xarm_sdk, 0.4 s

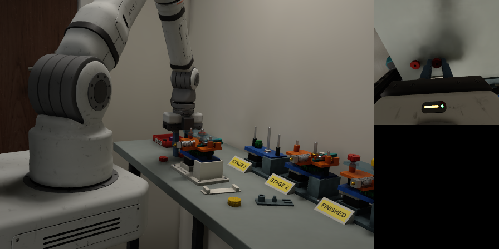R 515 243 24, -1 0 -100, 96 -26 -1, 24. Base. Camera -233 -660 349, 63 75 -20, 77 -64 5
arm.set_servo_cartesian([515.4, 243.5, 24.2, -179.5, 0.2, 74.8])
arm.set_gripper_position(184)
base.move(0.0, 0.0, 0.0)

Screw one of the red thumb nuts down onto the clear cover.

arm.set_servo_cartesian([511.1, 234.6, 79.7, -179.5, 0.2, 87.6])
arm.set_gripper_position(0)
